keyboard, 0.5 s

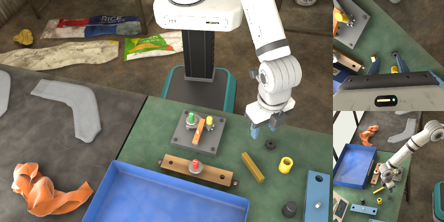R 185 708 443, -1 100 0, 92 1 39, 46. Camera 792, -9 80 60, 99 12 0

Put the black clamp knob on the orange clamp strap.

> d24 f36 s4 q6
